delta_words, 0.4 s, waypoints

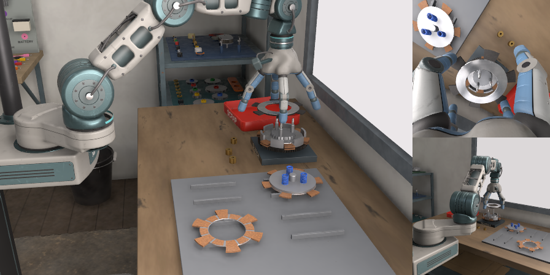R 185 433 1169, 1 100 0, 0 0 100, 139, tips 0 -78 158, 97 0 156, 0 80 158, -100 0 155. Base. Camera 582, -1 41 91, 100 2 0

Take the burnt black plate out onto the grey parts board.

R left 67 up 2 near 83 cw 20 tipleft 1 close 15t500530501i500500500m500452498r502500501 B500500500
